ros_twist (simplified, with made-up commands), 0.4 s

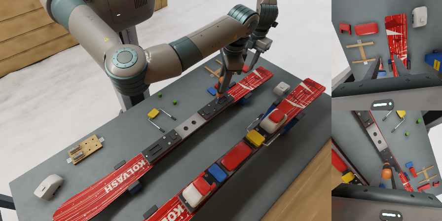R 565 104 259, 0 0 -100, -78 63 0, 29. L 489 403 144, 0 0 -100, 100 0 0, 50. Base. Camera 833 -361 801, -48 33 -81, 62 78 -4

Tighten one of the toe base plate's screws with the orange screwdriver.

right_twist: {linear: {x: 0.001, y: -0.015, z: 0.054}, angular: {x: 0.00, y: 0.00, z: 0.43}}
right_gripper: {position: 0.000}
left_twist: {linear: {x: 0.001, y: 0.000, z: -0.001}, angular: {x: 0.00, y: 0.00, z: 0.00}}
left_gripper: {position: 0.050}
cmd_vel: {linear: {x: 0.000, y: 0.000}, angular: {z: 0.000}}
